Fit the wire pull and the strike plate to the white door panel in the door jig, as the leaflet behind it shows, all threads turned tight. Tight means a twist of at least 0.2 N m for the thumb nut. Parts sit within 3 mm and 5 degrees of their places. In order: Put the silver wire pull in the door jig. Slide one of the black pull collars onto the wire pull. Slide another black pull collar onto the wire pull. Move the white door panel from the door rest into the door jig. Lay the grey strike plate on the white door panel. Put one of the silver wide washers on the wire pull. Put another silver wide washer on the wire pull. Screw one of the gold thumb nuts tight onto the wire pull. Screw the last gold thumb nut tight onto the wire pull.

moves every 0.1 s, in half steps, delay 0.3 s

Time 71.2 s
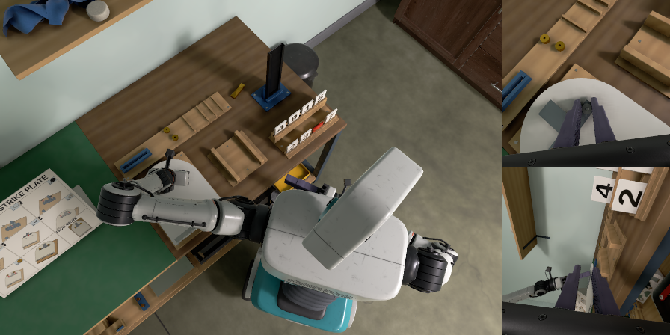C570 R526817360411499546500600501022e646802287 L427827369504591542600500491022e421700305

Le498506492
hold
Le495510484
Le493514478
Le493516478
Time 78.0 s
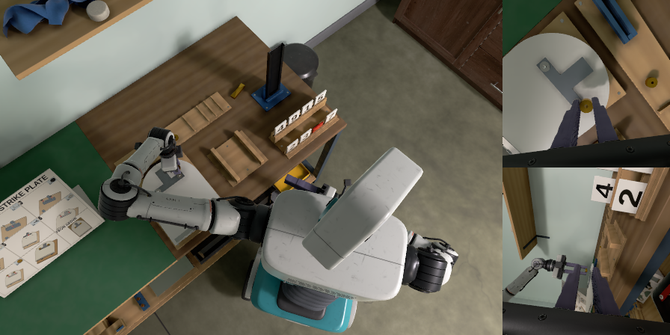C570 R526817360411499546500600501022e646802287 L426823371500600500476500597023e416711311

L500500502500414500500
L500500500500452500500
L498500500500476500500
L500500500500482500500
L500500500500484500500
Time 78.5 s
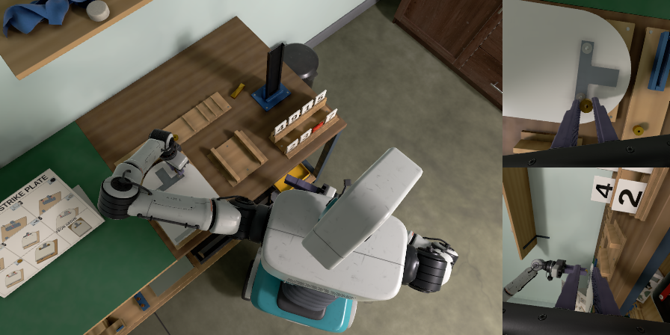C570 R526817360411499546500600501022e646802287 L426823370500600500414500552023e417709312

L500500500500484500500
L500498498500484498500e506488506
L498498496500484498500e525454529
L500500500500484500500e543434558
L502500502500484500500e541448556
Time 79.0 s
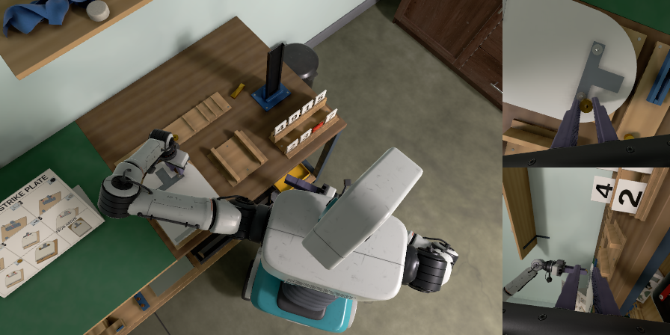C570 R526817360411499546500600501022e646802287 L426823370500600500408500538023e417709312

L502500504500484500500e528468537
L500500500500484500500e523478529
L500500500500484500500e525478527
L502500498500466500500e544468548
L500498500500438500500
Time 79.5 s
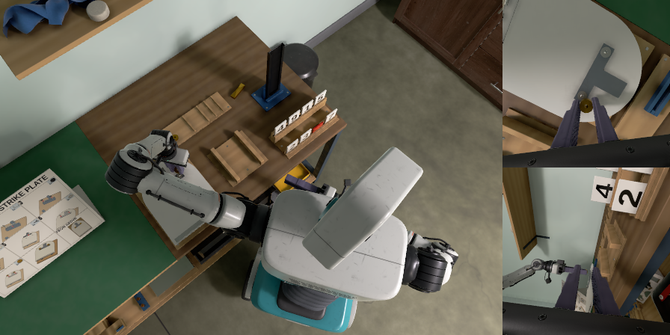C570 R526817360411499546500600501022e646802287 L426823370500600500403500523023e425697323

L498498502500428500500
L498500502500454500500
hold
hold
hold
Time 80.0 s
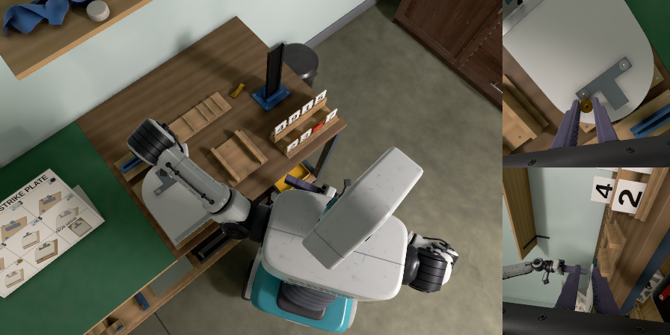C570 R526817360411499546500600501022e646802287 L426823370499600500402499478023e439689338

hold
hold
L507504486e508496504
L509508476e512494509
L505508482e508498508
L500508492e504502508
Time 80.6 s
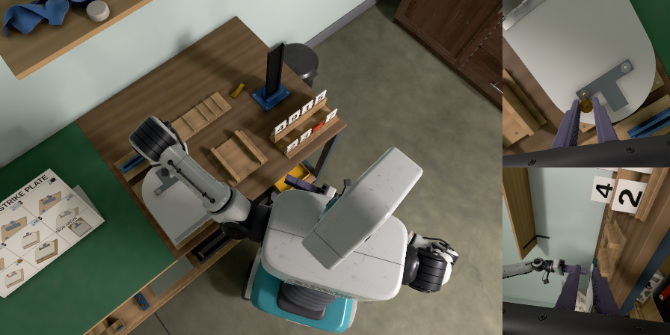C570 R526817360411499546500600501022e646802287 L426823370500600500403500476023e440688340

L500510498e504506510
L500508500e502506510
L500504500e500504506
Le500502502
hold
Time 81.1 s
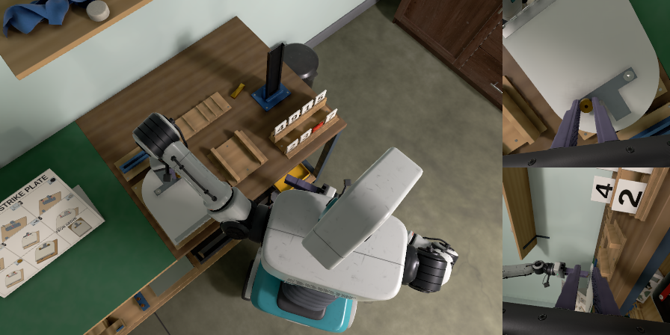C570 R526817360411499546500600501022e646802287 L427825367500600500403500476023e442688342

hold
L500502500500546500500e496502498
L500502500500592500500
L500502500500606500500
L500502500500608498500e468510466
L500502500500608498500
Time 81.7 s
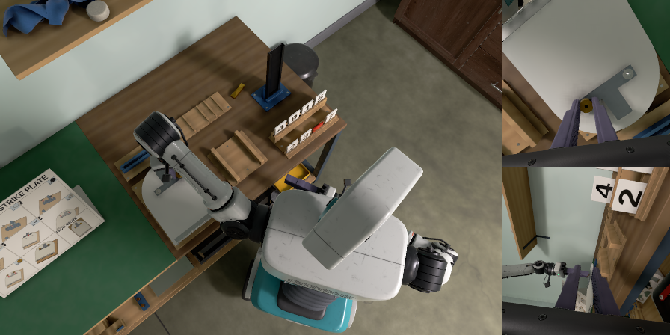C570 R526817360411499546500600501022e646802287 L427826367500600500400500500023e441689342

L500502500500608500500
L502502500502608500500e466516462
L502502500500608498500
L502502500500608498500
L502502500500608500500
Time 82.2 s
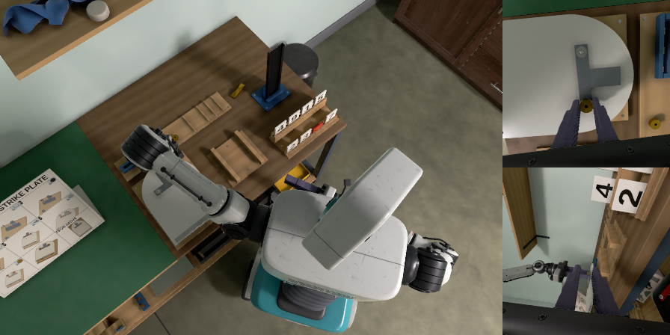C570 R526817360411499546500600501022e646802287 L427826367500600500441500581023e435691335

L502502498500608500500
L502502498500608498500
L502502498500608498500
L502502498500608500500
L500502498498608500500
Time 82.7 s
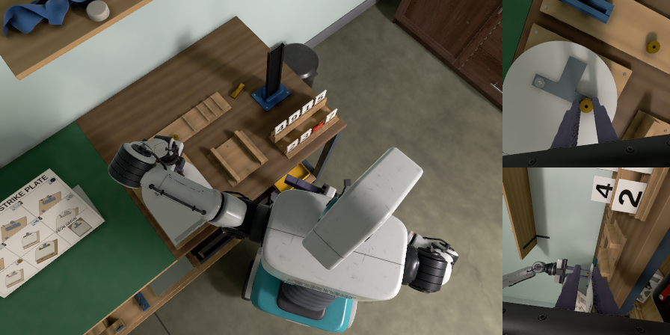C570 R526817360411499546500600501022e646802287 L427826367499600500540500592023e427696325

L500502498498608498500
L500502498498608498500
L500502498500608500500
L500502498500608500500
L500502498498608500500
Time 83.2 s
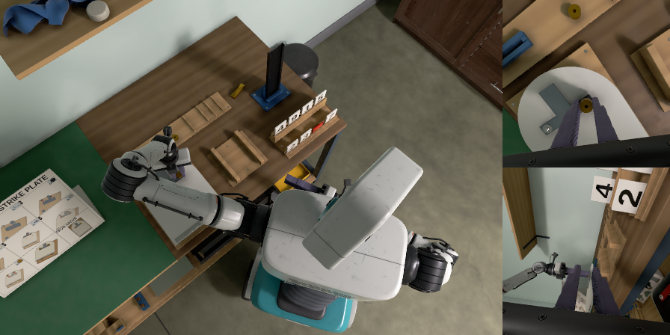C570 R526817360411499546500600501022e646802287 L427826367500600500599500512023e422701319

L500502498498608500500
L500502498500608500500
L498502498500608500500
L498502500498610500500
L498502500498610500500
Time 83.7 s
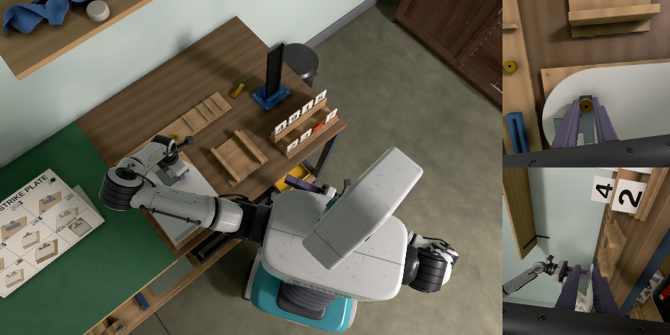C570 R526817360411499546500600501022e646802287 L427826367500600500560500420023e419705315

L498502500500608500500
L498502500500608500500
L500502500500600500500
L500502500500562500500
L500502500500522500500
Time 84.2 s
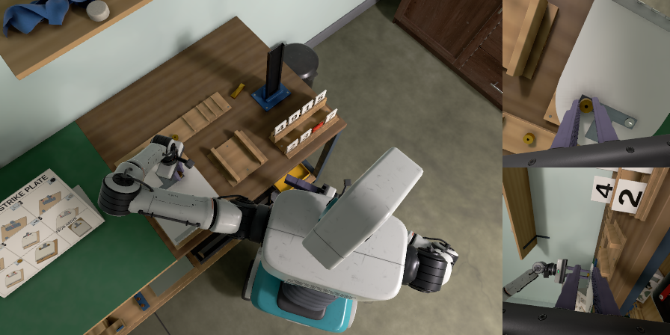C570 R526817360411499546500600501022e646802287 L427826367500600500461500408023e417707313

hold
hold
L500502500500498500510
hold
hold
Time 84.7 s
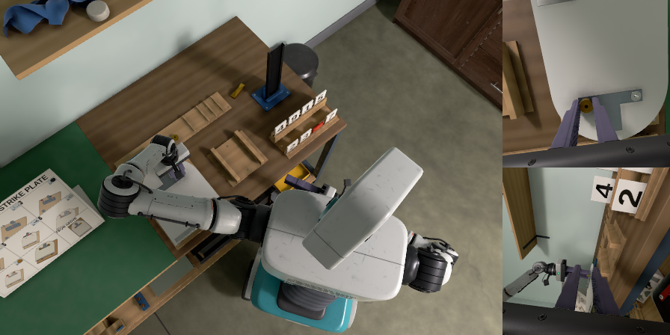C570 R526817360411499546500600501022e646802287 L427826367500600500422500437023e417708312

hold
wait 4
L500500502502492500500
L500498502502454500500
L500498500500412500500
L500500500500394500500e502498504
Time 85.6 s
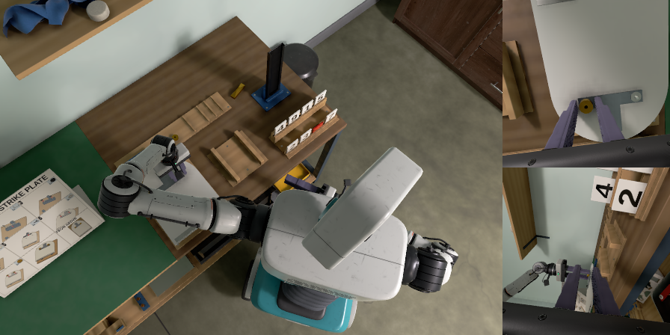C570 R526817360411499546500600501022e646802287 L427826367500600500424500435033e417708312

L500500500500392500500
L500500502500392500500
L500500502500392500500
L500500500500392500500
L500500498500392500500
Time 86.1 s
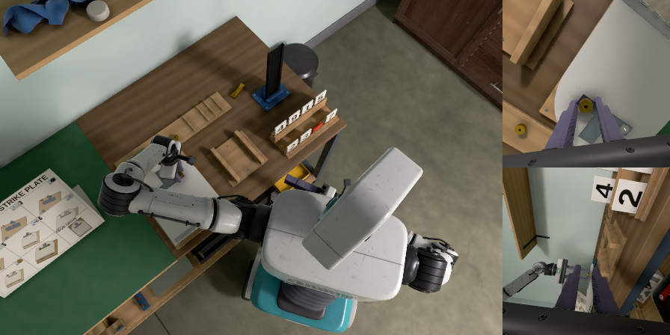C570 R526817360411499546500600501022e646802287 L427826367500600500498500400033e418707313

L500500500500392500500
L500500500500392500500
L500500500502392500500
L500500500502394500500
L500500500500392500500
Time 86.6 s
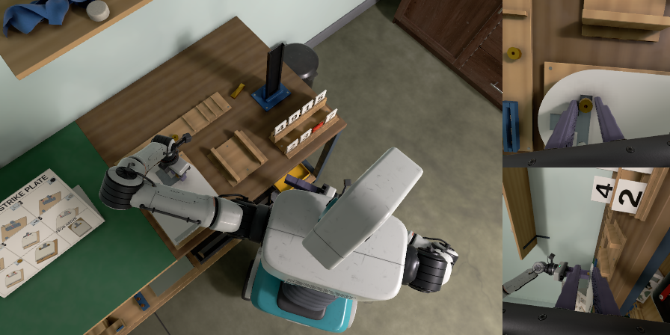C570 R526817360411499546500600501022e646802287 L427826367500600499590500457033e420704317

L498498500500392500500
L500498500500392500500
L500500500500392500500
L500500502500392500500
L500500500500392500500
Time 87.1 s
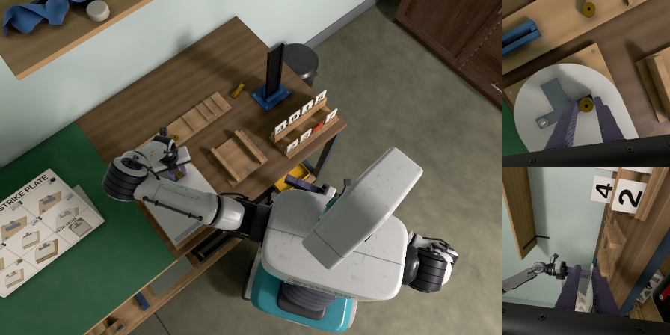C570 R526817360411499546500600501022e646802287 L427826367500600500589500546033e422700320

L500500500500394500500
L500500500500394500500
L500500500500392500500
L500500498500392500500
L500498500500392500500
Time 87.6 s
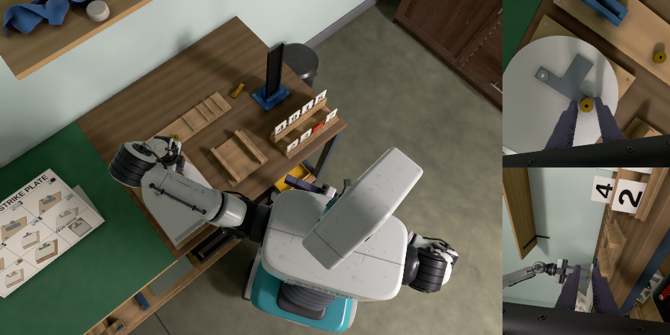C570 R526817360411499546500600501022e646802287 L427826367500600500505500600033e427695327

L500498500500400500500e523490525
L500500500500440500500
L500500500500480500500
hold
hold
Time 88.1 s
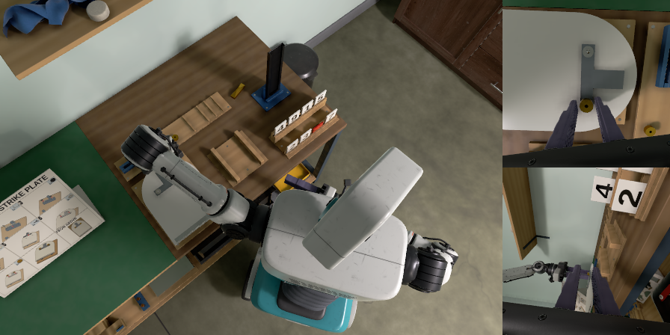C570 R526817360411499546500600501022e646802287 L427826367500600500421500561033e435691336

L500502500500502498467
hold
L500500500500500500500
hold
L500498500500508500500
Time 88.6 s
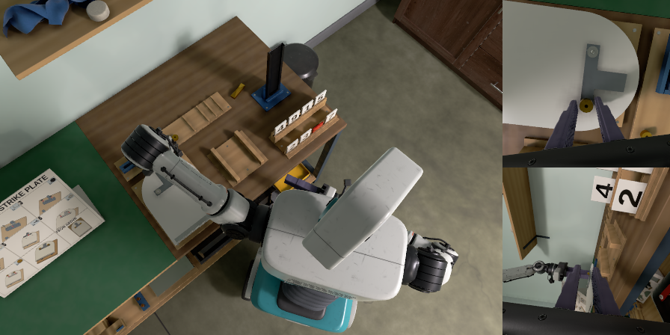C570 R526817360411499546500600501022e646802287 L427826367500600500419500558025e435691336

L500500500500546500500
L500500500500586500500
L500500500500602500500
L500500500500606500500
L500500500502606500500
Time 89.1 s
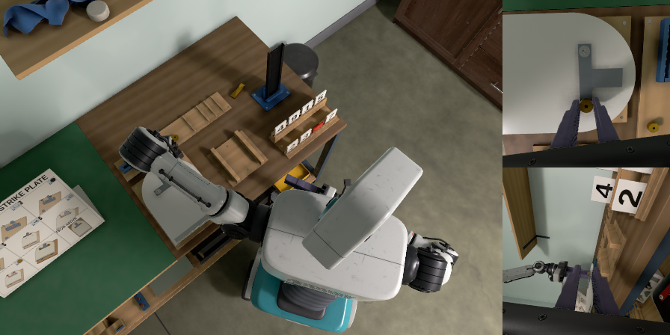C570 R526817360411499546500600501022e646802287 L427826367500600500435500576025e434691335

L502500500502606500500
L502500500500606500500
L500500500500606500500
L500500500500606500500
L500500500500606500500
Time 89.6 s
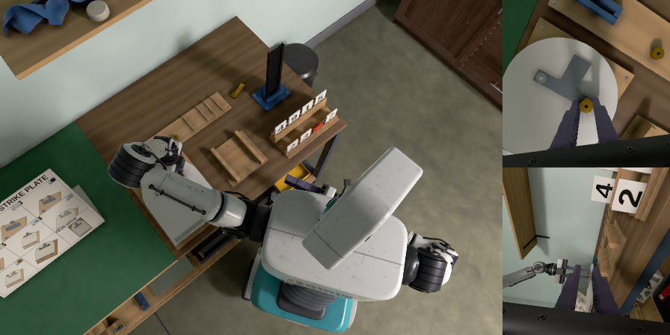C570 R526817360411499546500600501022e646802287 L427826367500600500531500595025e427695326

L500500500500606500500
L500500500500606500500
L500500500500606498500
L500500500500606498500
L500500498500606500500
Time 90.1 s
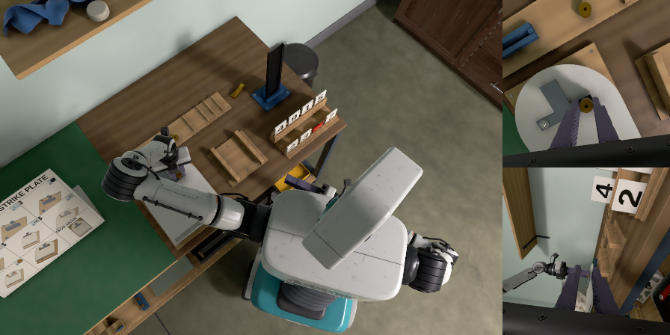C570 R526817360411499546500600501022e646802287 L427826367499600500597501523025e422700320

L500500498500606500500
L500500498500608500500
L500500500500608500500
L500500500500606500500
L500500500500606500500
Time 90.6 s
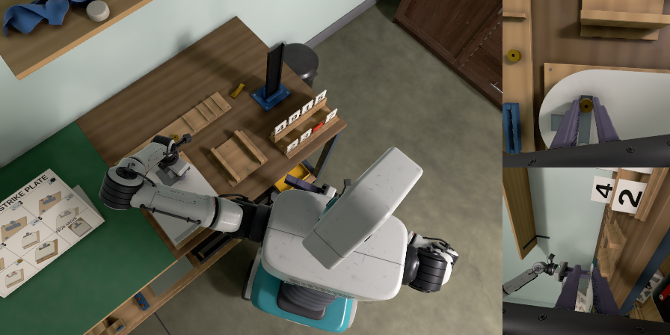C570 R526817360411499546500600501022e646802287 L427826367500600500571500429025e419704316

L500500500500606500500
L500500500500606500500
L500500500500606500500
L500500500500608502500
L500500500500608502500
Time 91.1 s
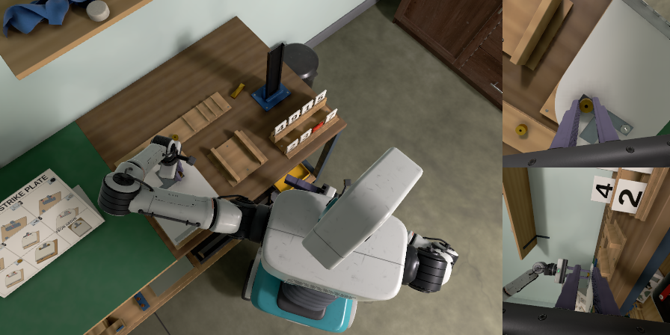C570 R526817360411499546500600501022e646802287 L427826367500600500477500403025e418707313

L500500500500598500500
L500500500500560500500
L500500500500522500500
hold
hold
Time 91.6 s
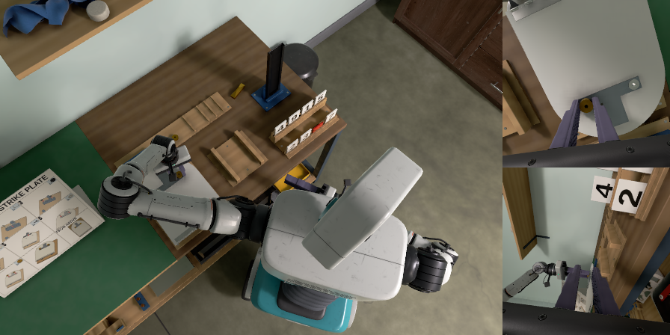C570 R526817360411499546500600501022e646802287 L427826367500600500407500463025e417709312

L500500500500498500510
L500500500500500500508
L500500500500500500500
hold
L500500500500492500500
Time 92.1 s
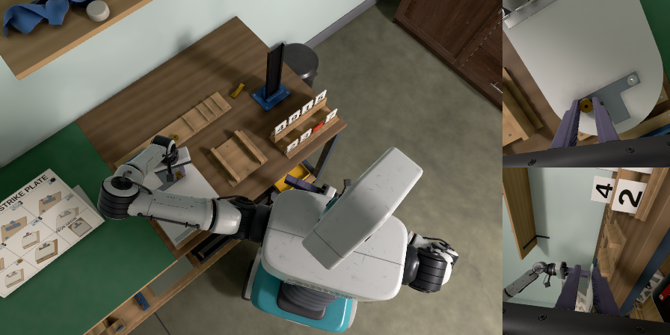C570 R526817360411499546500600501022e646802287 L427826367500600500406500466025e417709312

L500500500500456500500e498504498
L500500500500418500500
L500500500500402500500
L500500500500398500500
L500500502500398500500
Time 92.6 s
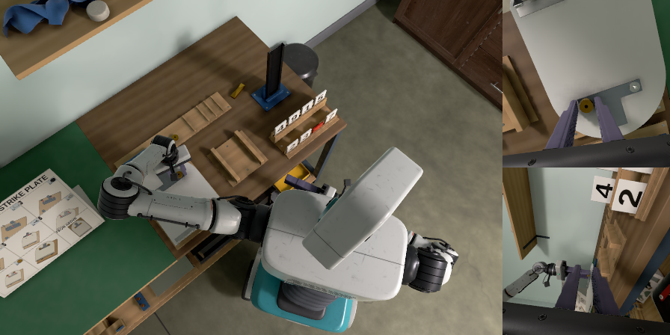C570 R526817360411499546500600501022e646802287 L427826367500600500416500445033e416709311

L500500500500398500500
L500500498500398500500
L500500500502398500500
L500500500500398500500
L500500500500398498500
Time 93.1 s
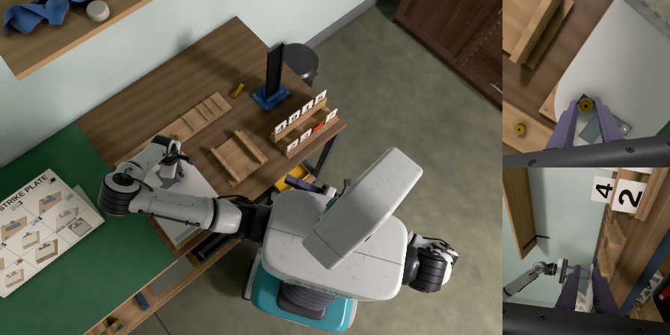C570 R526817360411499546500600501022e646802287 L427826367500600500498500400033e417707313

L500500502502398500500
L500500500500398500500
L502500500500398500500
L500500500500398500500
L500500498500398500500
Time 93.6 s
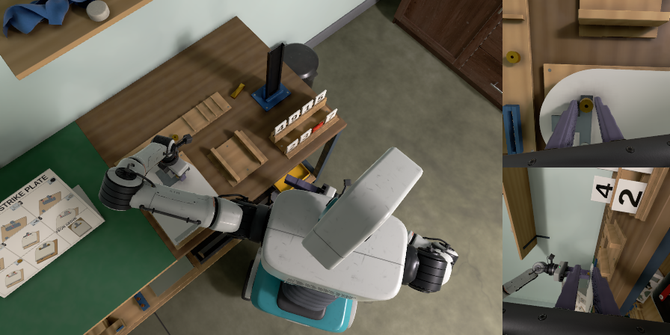C570 R526817360411499546500600501022e646802287 L427826367500600500582500443033e419705316

L500500500500398500500
L500498500500398500500
L500500500500398500500e509488512
L500500500500398500500
L500500502500398500500
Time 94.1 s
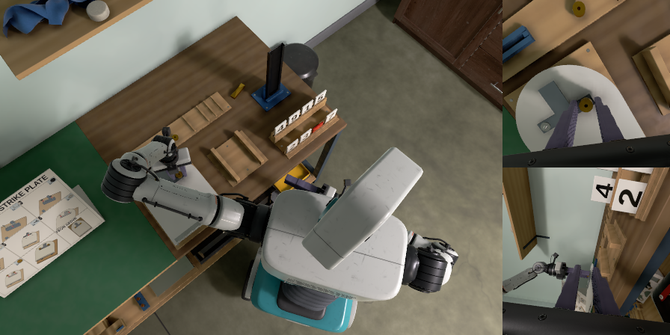C570 R526817360411499546500600501022e646802287 L427826367500600500593500536033e422701319

L500500500500398500500
L500500500500398500500
L500500500500398500500
L500500500500398500500
L500500500500398500500
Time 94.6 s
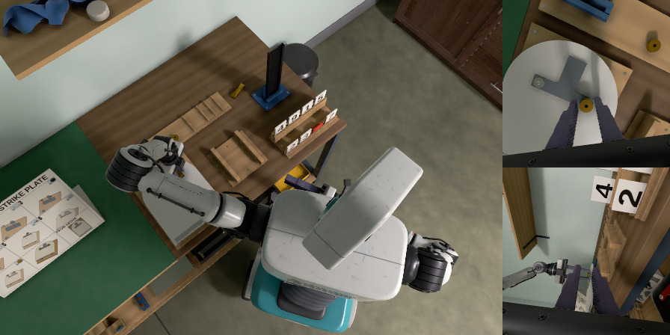C570 R526817360411499546500600501022e646802287 L427826367500600500521500598033e425697324

L500500500500398500500
L500500500500398500500
L500500500500406500500e521490523
L500500500500442500500
hold
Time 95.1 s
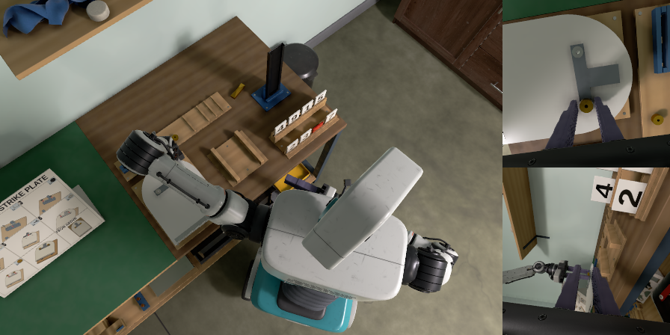C570 R526817360411499546500600501022e646802287 L427826367500600500430500572033e432692333

hold
L500500500500500500467
hold
hold
hold
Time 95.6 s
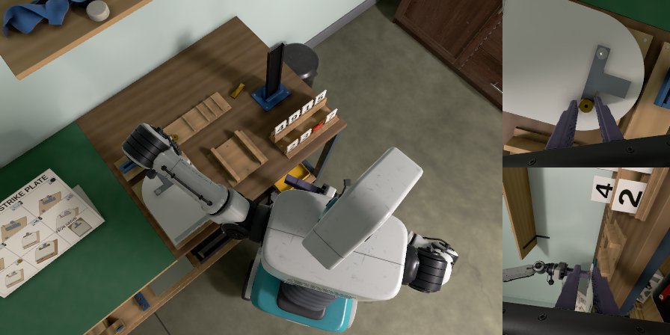C570 R526817360411499546500600501022e646802287 L427826367500600500409500543033e436691337

L500500498500508500500
L500500498500544500500
L500500500500582500500
L500500500498598500500
L500500500500602500500
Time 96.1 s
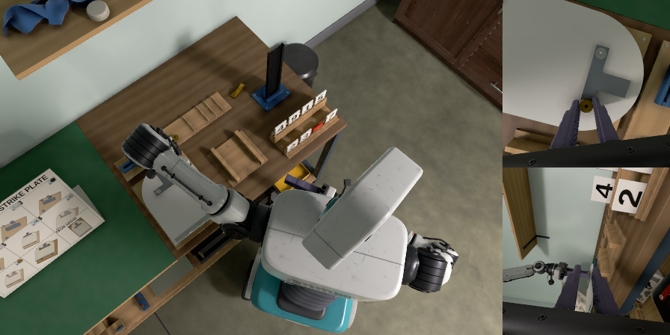C570 R526817360411499546500600501022e646802287 L427826367500600500413499549025e435691336

L500500500500602500500
L500500500500602500500
L500500500500602500500
L500500500500602500500e474522467
L502500500500600498500
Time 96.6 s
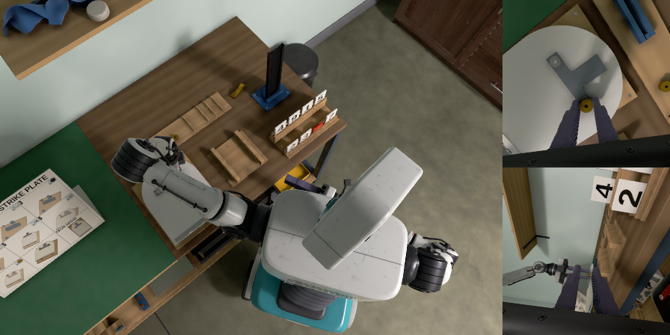C570 R526817360411499546500600501022e646802287 L427826367499600500489500599025e429694329

L500500500500600498500
L500500500500602500500
L500500500500602500500
L500500500500602500500
L500500500500602500500
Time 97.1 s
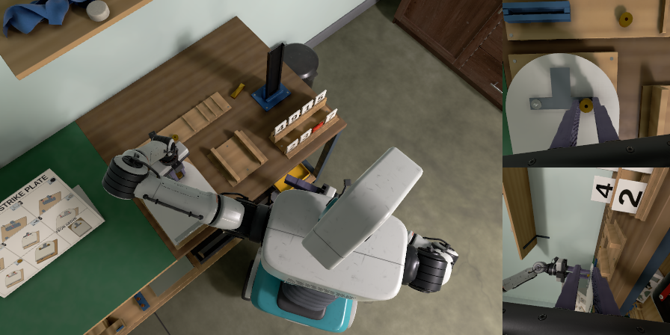C570 R526817360411499546500600501022e646802287 L427826367500600500576500565025e423700321

L500500500500602500500
L500500500500602500500
L500500500500602500500
L500500500500602500500
L500500500500602500500
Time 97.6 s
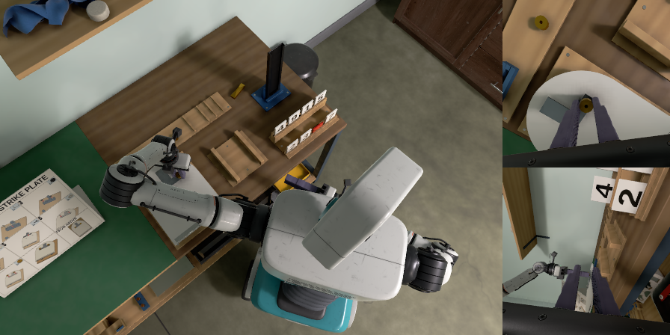C570 R526817360411499546500600501022e646802287 L427826367500600500596500473025e420703317

L500500500500602500500
L500500500500602500500
L500500500500602500500
L500500500500602500500
L500500500500602500500
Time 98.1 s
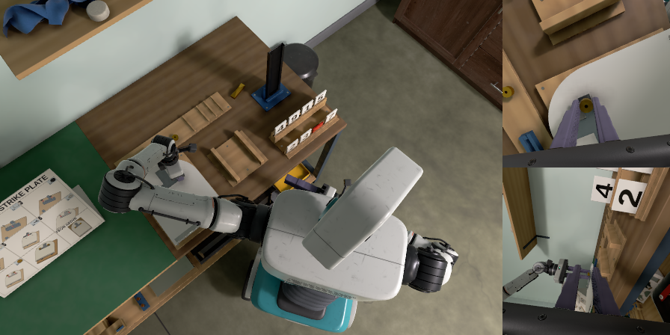C570 R526817360411499546500600501022e646802287 L427826367500600500522500402025e418706314

L500500500500602500500
L500500500500602500500
L500500500500602500500
L500500500500594500500e494514490
L500500500500558500500
